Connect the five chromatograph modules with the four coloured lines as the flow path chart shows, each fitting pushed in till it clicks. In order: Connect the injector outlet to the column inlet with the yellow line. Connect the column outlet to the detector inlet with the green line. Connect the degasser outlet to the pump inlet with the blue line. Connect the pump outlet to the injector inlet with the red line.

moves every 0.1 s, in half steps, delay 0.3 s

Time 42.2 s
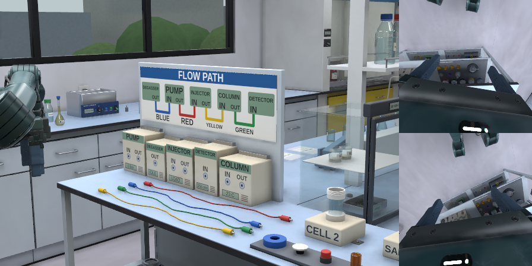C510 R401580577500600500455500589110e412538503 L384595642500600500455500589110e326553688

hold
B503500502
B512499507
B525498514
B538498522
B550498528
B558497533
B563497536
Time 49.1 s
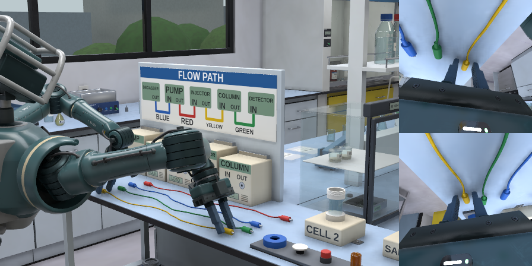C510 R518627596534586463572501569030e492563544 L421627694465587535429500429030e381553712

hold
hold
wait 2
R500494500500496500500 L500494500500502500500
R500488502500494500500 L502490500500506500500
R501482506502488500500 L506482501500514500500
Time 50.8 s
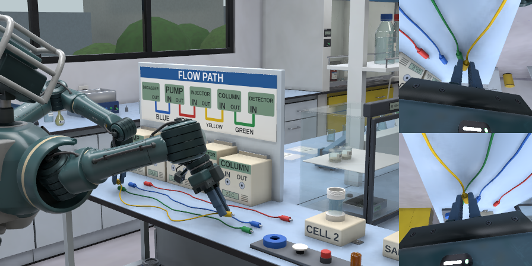C510 R518620611546587481537501593013e492558547 L434620696483587547406500467014e383550709

R495492556500464500500 L551494504500538500500
R495492556502464500500 L551494502500538498500
R495492556502464500500 L551492500500538498500
R495492556500464502500 L553494500500538500500
R495494556500464502500 L553492500500538500500
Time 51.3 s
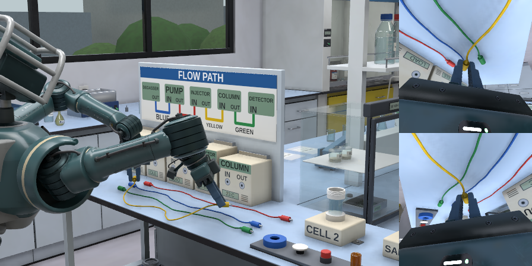C510 R516618627550587499502500600013e493556553 L449618697502587550400500504014e387550707

R495494556500464500500e500492522 L553494500500538500500
R494492554502464500500e500492522 L551494502500538498500
R495490556500464500500 L551494500500538498500
R493492556500464500500 L551492500500538498500
R492494554500466500500 L551492500500538500500
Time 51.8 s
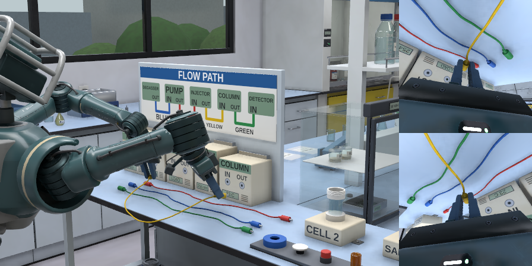C510 R515616640548587513473500596013e493555558 L462616697517587547406500534014e388552706

R492494552502466500500 L551492500500538500500
R494492550502468502500 L546494499500534500500
R494494541500472500500 L540494498500530500500
R495496531500480500500 L528496498500522500500
R497498519500488500500 L516498499500514498500
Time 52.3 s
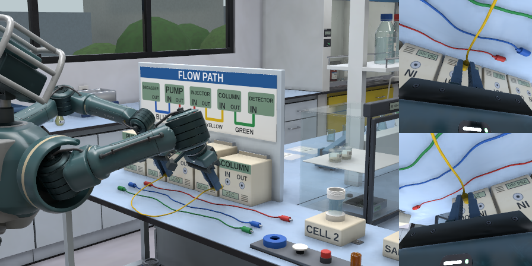C510 R513614654541587528444500583013e494555564 L475614697531587538423500564014e390554706

R499498508500494500500
L502500500
hold
hold
hold
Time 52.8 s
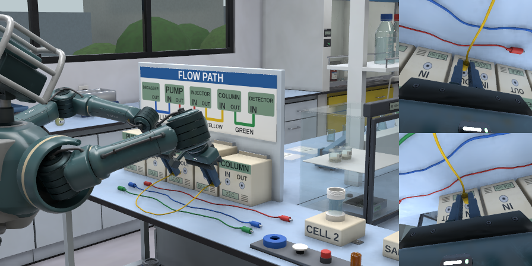C510 R513613660537587533433500575013e494556567 L480613697537587533433500574014e391556706

hold
R502500502 L500500502
R505502503 L503500504
R509504507 L505500507
R514504510500498500500 L506500511498500502500
R516502512 L506500513
R516502512 L508500513
R516502512 L510500513
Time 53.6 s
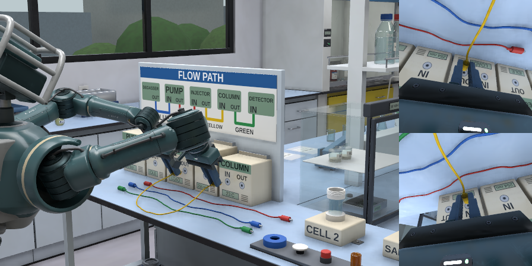C510 R514614660537587533434500575013e494556568 L481614698537587533433500574014e391557706

R514502512 L512500512
R514500512 L512500512
R514500514 L514500514
R519498517 L517500518
R521502519502500500500 L521502519
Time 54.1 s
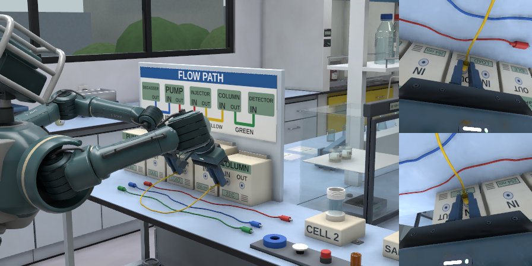C510 R518614663537587533433500574013e494557571 L483614701536587533433500574014e392558705

R523502519 L522502521
R521502519 L522502521
hold
hold
R516502512 L514502514
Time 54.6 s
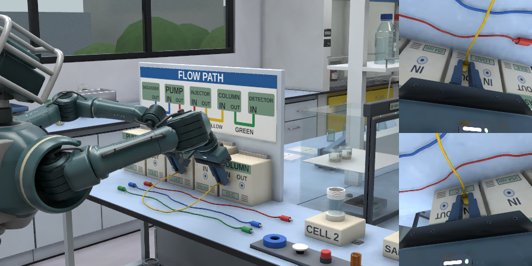C510 R519614665535588532433500574013e494558574 L485613702534588532433500574014e394559704

R512502510 L512502512
R507502505 L507502507
R502502502 L503500504
R500500498e497490492 L500500500
R497500496e497492494 L498500498
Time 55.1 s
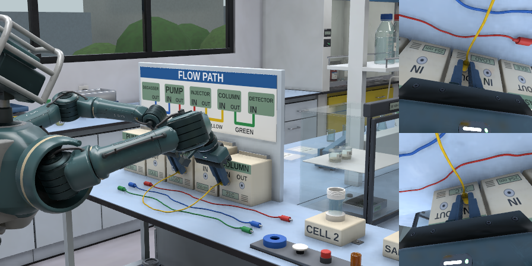C510 R519614665535588532433500574013e494558574 L485614702535588532433500574014e394559704

hold
L498500498
hold
hold
R500498498500500500500
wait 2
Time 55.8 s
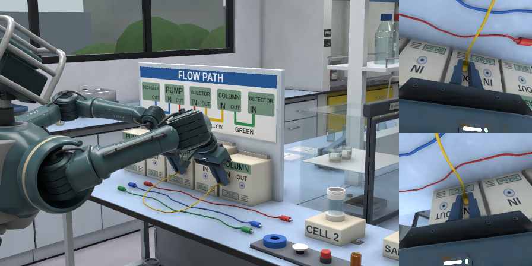C510 R519614665536587533433500574013e494557572 L485614702536587533433500574014e393559705

hold
R500498500
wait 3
R500500498500500500516 L497500496500500500516
hold
hold
R500500500
R500498500 L498498500
R495492497500504500500 L496492499500496500500
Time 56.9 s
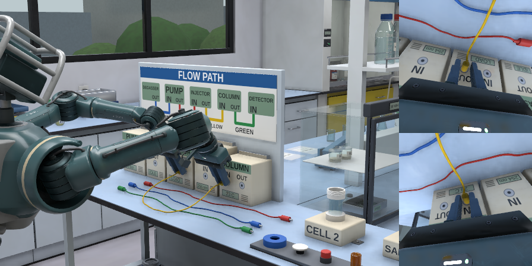C510 R519614665536587533433500574027e494557572 L484614702537587533433500574030e393559705

R492486489500508500500 L493486497500492500500
R493478481500516500500 L487478494500484502500
R496474474500522500500 L479472493500478502500
R500478462498530500500 L471476495500470500500
R506486450498536500500 L463486498500464500500
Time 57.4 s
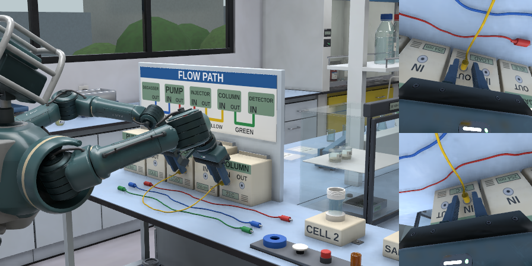C510 R518612663537587532436500577029e494555571 L483612702535587534430500571030e393557704

R511498442500538500500 L458498501500462500500
R514504437500538500500 L454504501500462502500
R518506434498540500500 L452506504500460502500
R516506437498540500500 L454504503502460500500
R516504437500540500500e496494476 L454504503502458500500
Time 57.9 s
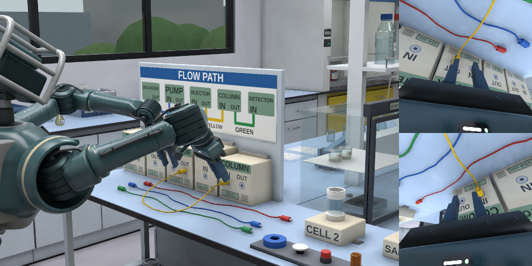C510 R519609651545587520461500592029e493553565 L474608701524587543412500548030e392552703

R516502435500540500500 L454502501500458502500
R514502435498540500500 L453500499500460502500
R514502435498540500500 L453500499500460500500
R514500435500540498500 L452500502500460500500
R514500435500540498500 L452500502500460502500
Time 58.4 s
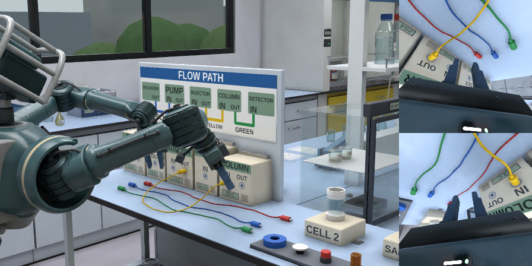C510 R523609636549587504492499600029e492552559 L463609701508587549401500516030e391550703

R514500435498540500500 L453500499500460502500
R514504435498540500500 L455502499500460500500
R513510439500540500500 L455508499500460500500
R511518442500540500500 L457516499500460502500
R510526446500540500500e500510486 L459526498500460502500
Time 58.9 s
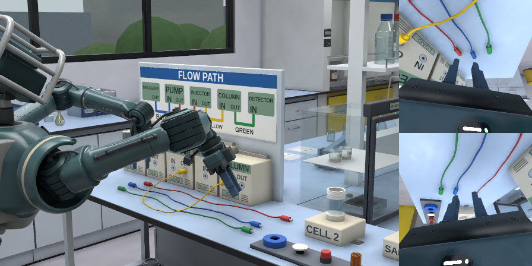C510 R527610619547587486528500596029e492554552 L451609701490587549402500480030e389549704

R508532448498540500500e500508490 L461534498500460502500
R507532454498536500500 L465534497500464500500
R506530463498530500500 L473528498500470500500
R504522473500520500500 L481520497500478500500
R502512486500512500500 L488512500500486500500
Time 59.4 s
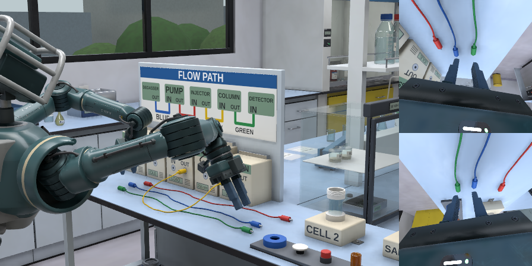C510 R530616603538587469563500577029e492557547 L439615701471586541417499444030e387552707

R501506494500506500500 L494506499
hold
R500500500
hold
L502502500
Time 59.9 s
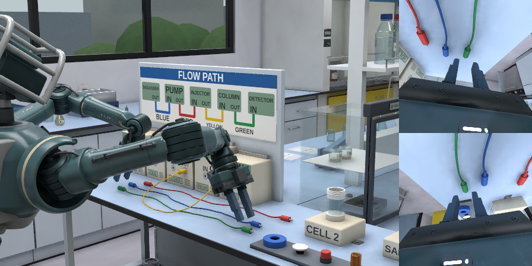C510 R531620598534587463573500568029e492559547 L435618700466587537426500433030e387554708

R498506502 L502508500500498500500e505498495
R498514502 L504516499
R498524502 L506524497500498500500
R501528504500502498500 L506532497500498500500
R500526502e507520503 L502530498
R500520500500500500500e506524501 L500522500
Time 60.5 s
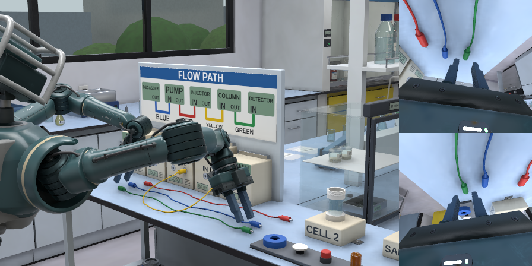C510 R530621598533587463573500568029e492559547 L435620700466587537427500432030e388554707

R500514500e501512496 L500514500
R500508500 L500508500
hold
hold
R500500500500500500470 L502500500500500500470
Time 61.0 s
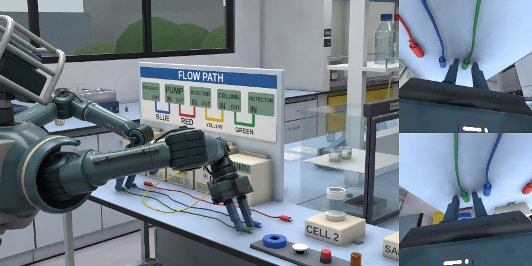C510 R530627598534587463574500568029e494563548 L436627700465586536427499431030e390557707

hold
L500500500
hold
hold
hold
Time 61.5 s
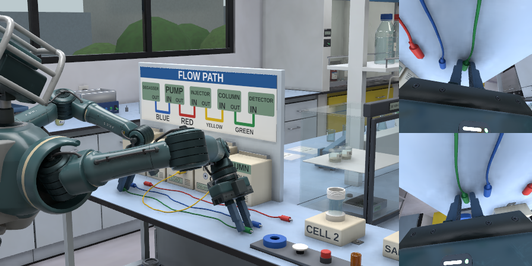C510 R530627599534587463574500568015e493563548 L436627700465586536427499431014e390558707

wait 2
R500494500500498500500 L500494500500502500500
R500488502500494500500 L502488500500506500500
R501480504500486500500 L506476499500514500500
R502476510500478500500 L512466498500522500500
R501476518500470500500 L522458497500530500500
R498480529500464500500 L533454493500536500500
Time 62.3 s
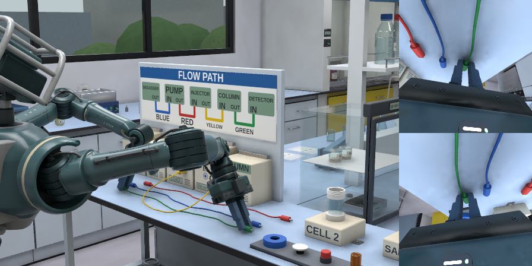C510 R530626599535587464572500570013e493562547 L436625700466586537425499434014e389556707

R500486536502460500500 L543452489500540500500
R498492541502460500500 L546452486502540500500
R498494541500460500500 L548454484500542498500
R496494541500460500500 L550456486500540498500
R495494545500460500500 L554462483500540500500
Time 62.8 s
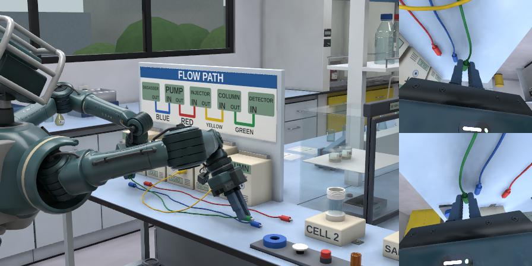C510 R530621604543587475551500586013e492561545 L443615698477587545410499455014e390551705

R496494549502460500500 L558472481500542500500
R496492553502460500500e502492512 L562484480500542500500
R495490556500460500500e500486514 L566492479500540498500
R493490556500460500500 L567498477500540498500
R493492556500460500500 L569500475500542498500
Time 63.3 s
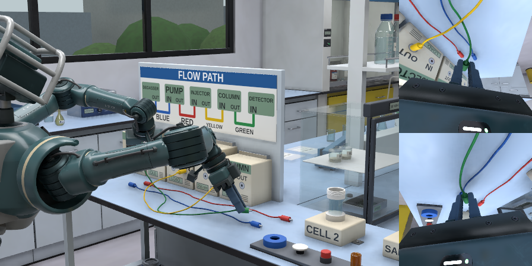C510 R530619616549587492517500599013e493561547 L457605694495587550400499491014e393548699

R493492558502460502500 L569500475500542500500
R493492558502460502500 L567502475500542500500
R493492556500460500500 L565506475500540498500
R492492552500460500500 L563514476500540498500
R492492550500460500500 L559526478500540500500
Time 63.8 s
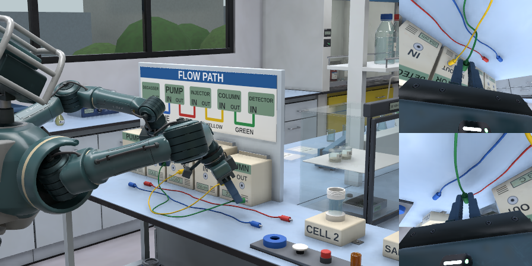C510 R528617631549587510481500598013e493559551 L474603688513587548404499528014e399550693

R493492546502460500500 L555532479500542500500
R492494542502464500500 L548534482500538498500
R494496535500468500500 L538532484500532498500
R496496525500478500500 L526524488498522500500
R498496514500486500500 L517516493498514500500
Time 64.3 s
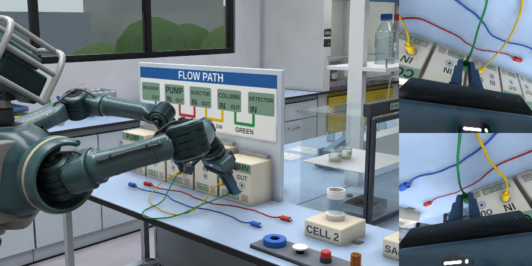C510 R526615645541587528444500583013e494560556 L492609682531587539423499563014e406558689

L510506496
hold
hold
hold
R500500502 L500500502
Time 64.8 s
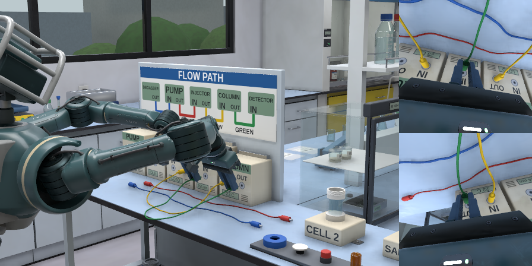C510 R525614650536587533433500574013e495560557 L497614680537587533433500574014e407561688

R503502504500498500500 L503500506502500500500
R507502507498498500500 L508502509
R509500509498498502500 L510502513502502498500
R512500510e500492514 L512500514
R512500512500498500500 L513500516
R514498514 L514500512
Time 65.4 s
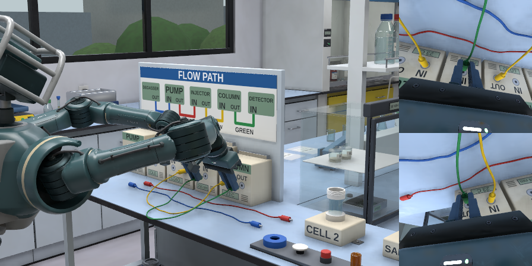C510 R526614651536587533432500573013e495560558 L498614681537587534433499574014e408561688

R514500514 L514500514
R517500516 L519500517
R519502517 L519502519
R519502519 L521502519
R517502516 L519502517
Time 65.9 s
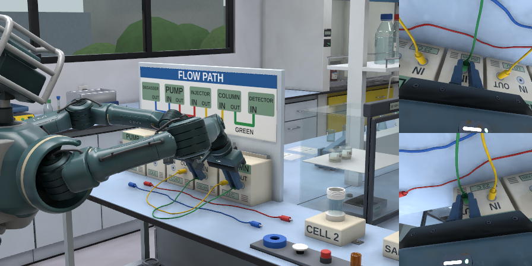C510 R529614653535588533431500573013e495559562 L500614684537587533433500575014e409563687

hold
hold
R512502512 L514502514
R510500511 L512502510
R505500505 L505502507
R500500502 L500502502
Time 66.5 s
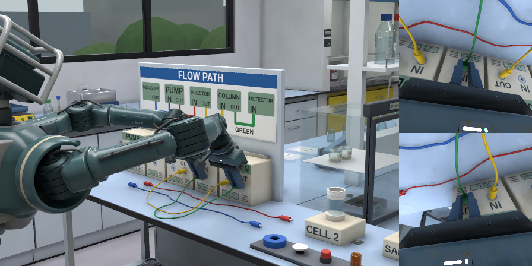C510 R529614654534589531432500573013e495559564 L501614684536587533433499574014e410564685

R498500500 L498502498
R498500498 L495502497
R496500499
hold
hold
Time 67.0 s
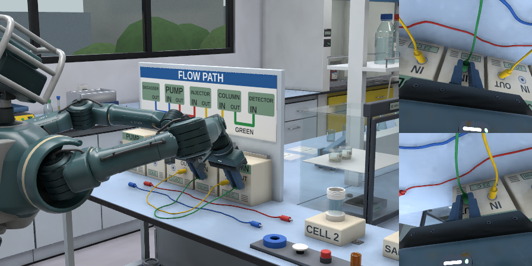C510 R529614654535588533432500573013e495559563 L501614684538586534433500575014e409563687

R500498500500500500500 L500498500500500500500
hold
hold
R498498498 L498498498
R498498498500500500516 L498500498500500500516
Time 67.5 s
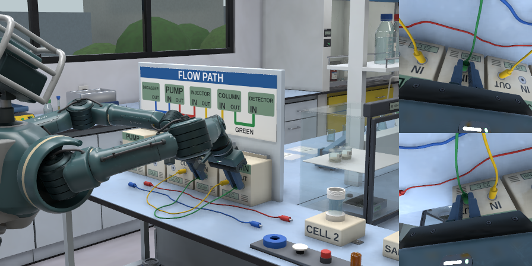C510 R529614654535587533431500573013e495559562 L501614684538586534434500575014e409563687

hold
hold
hold
hold
hold
R500498498 L498496498500498500500
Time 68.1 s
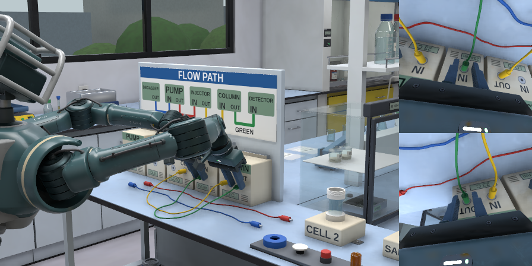C510 R529614654535587533431500573029e495559562 L501614684538586534434500575030e408563687

R495494495500504500500 L495492495500496500500
R492486491500510500500 L489484494500492502500
R494476485500518500500 L481476497498484502500
R497472478500524500500 L472472502498474500500
R499478470500532500500 L463478512500468500500
R506490463500536500500 L454488519500464500500
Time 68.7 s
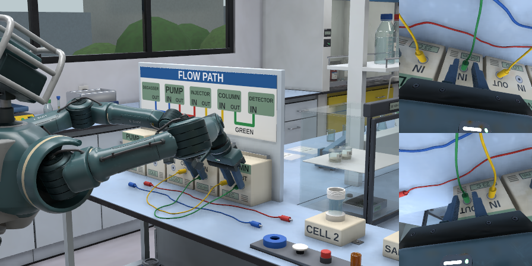C510 R528613653536587532434500575029e495559561 L500612683537586535431500573030e408562687

R510502460498540500500 L450498528500460500500
R513506457498540500500 L446504531500458500500
R513506457500540500500 L445506533500460502500
R513506455500542500500 L443504533500460502500
R511504458500542500500e498494498 L444502531500460502500
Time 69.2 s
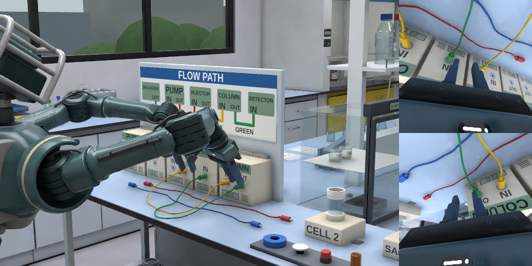C510 R529609644545587519461500592029e494556559 L488608688524586545412501547030e405556690

R511502458500540498500e496490499 L444502531500460500500
R511500458500540498500 L444500531500460500500
R509500458498540500500 L444500531500458500500
R511500458498540500500 L444500529500458502500
R509500458500540500500 L444502529498460502500
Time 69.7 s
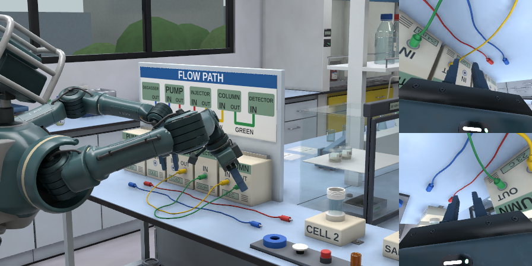C510 R532610633549587503494500600029e493555557 L475609695508586550401500516030e401554694

R509500458500542500500 L444500529500460500500
R509504458500542500500 L444502529500460500500
R508510460498540500500 L448510527500460500500
R508518460498540498500 L451518524500460500500
R508528462498540498500 L455528523500458502500e486504514
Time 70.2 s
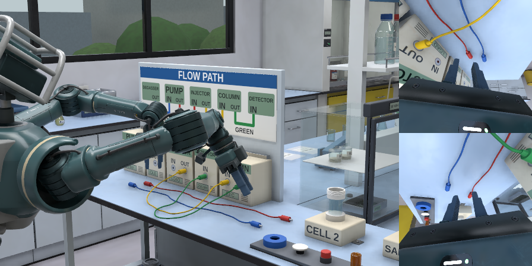C510 R535610621546587484534500594029e493555557 L459609704488586549403501475030e394553701

R506534465500540500500 L459534521498460502500e491496508
R505534469500536500500 L464532516500464500500e491498508
R504528475500528500500 L470528513500472500500
R501520484500520500500 L479520509500482500500
R501512492500512500500 L489512506500488500500
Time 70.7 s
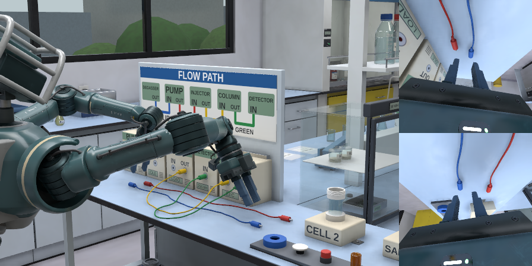C510 R537616611538587468565500576029e494557558 L447615710471586541418500442030e391554705

R501504496
hold
hold
hold
hold
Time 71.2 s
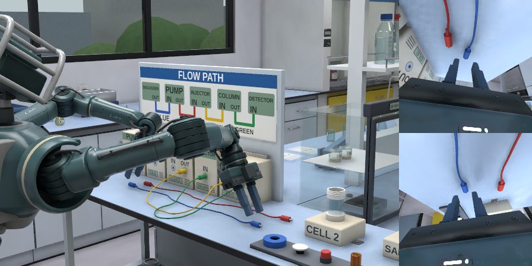C510 R537620608534587463574500567029e495559559 L443619711466586537427500432030e390555706

hold
R500500502
L502500502
hold
L500500500
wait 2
R500506500 L502504500
R498512502 L502512498
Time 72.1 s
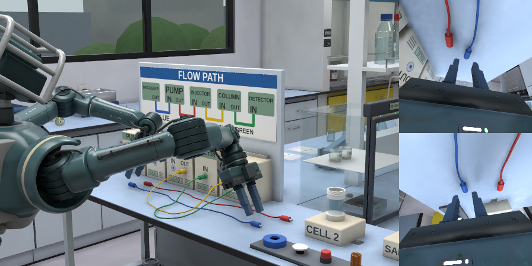C510 R538620608534587463574500567029e495559559 L443619711466586537426500432030e390555706

R498522502 L501524496498498500500
R498528502498502500500 L501530496
R500528500 L502530498
R500522500500500500500 L502524498
R500516500 L500516498
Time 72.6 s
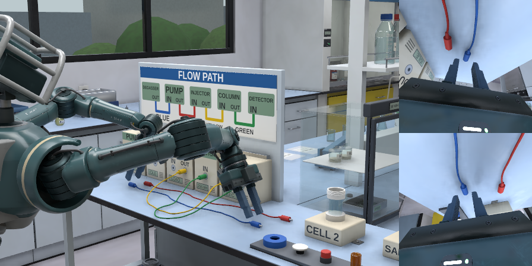C510 R537622609534587463574500567029e495559559 L443621711466587537427500432030e391557706

L500508500
R500504500
L500500500
R500500500
R500498500500500500470 L500500500500500500470
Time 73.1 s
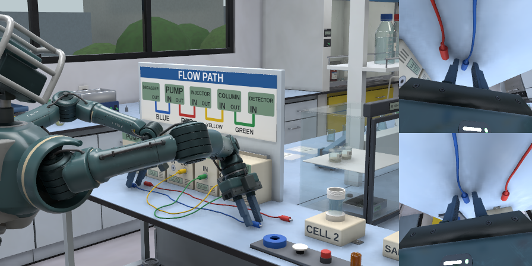C510 R537627609533586462575500567029e495561560 L444627710466587536427500432030e392559706

hold
hold
hold
hold
hold
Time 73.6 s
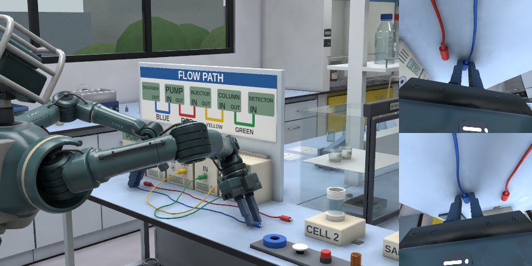C510 R537627609533586462575500567015e495561560 L444627710466587536427500432014e392560706

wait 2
R500496502500498500500 L500494500500504500500
R500488502500494500500 L500488500500508500500
R499470504502486500500e494482487 L501480504500514500500
R495452507502480500500 L501476508500518500500
R490430514502474498500 L502476512500524500500
R483414521502472498500 L503480518500528500500
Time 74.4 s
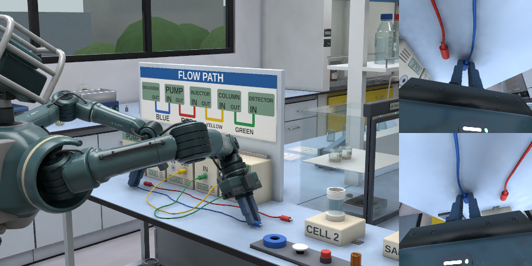C510 R537626609534586463573500568013e495561560 L444625710467587537425500434014e392559706

R478400528504472497500 L501486522500530500500
R473398531504472499500 L502488526500528498500
R464408540502472500500 L498492527500528498500
R455428550502472498500e486464514 L497494529500528500500
R444454566504472497500e488466526 L491494532500530500500
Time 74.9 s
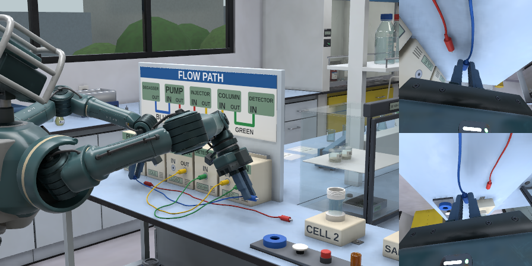C510 R534607613543587474556497583013e492554555 L444620714476587543413500452014e387555708

R435476577504472499500e492472536 L487494534500528500500
R426490585502470500500 L486494537500528500500
R423498587502470502500 L484496537500528500500
R421500592504472501500 L483496535500530500500
R419500592504472501500 L483496535500530500500
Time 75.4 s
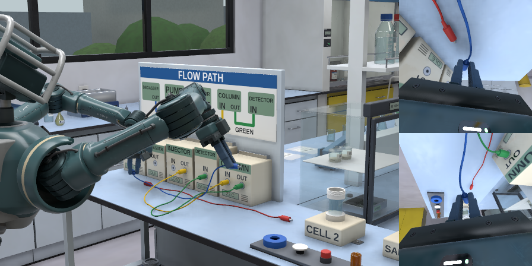C510 R519590630549587489531494595013e489544562 L442618723489587548402500478014e377553714

R419500592504470499500e484482565 L483494535500528500500
R421500590504470501500e480484564 L483494535498528500500
R421500590504472501500e479488568 L483496535498528500500
R421500590504472501500e479494568 L483496535500528500500
R419500590504472501500e475496571 L483494535500528500500
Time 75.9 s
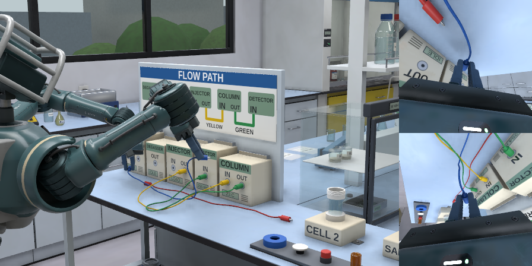C510 R499590654550587505505492600013e486540579 L438617732502587549400500504014e364553720

R419500590504470501500e471498570 L483494535500528500500
R421500590504470501500 L483496535500528498500
R421502590504470501500 L483496533500530500500
R429510590504472501500 L485496531500530500500
R438522593504472501500 L487494530500528500500
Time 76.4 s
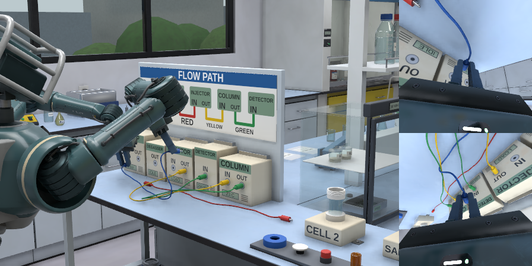C510 R480590675546587518482489598013e480539594 L434616740513587547404500527014e354554723

R452538593504472501500 L487496530500528500500
R464554593504470501500 L488496528500528500500e464506502
R474564593505470503500 L490496526500528500500
R478568593505472503500 L492494524500528500500
R481564586504474501500 L491496522500526500500
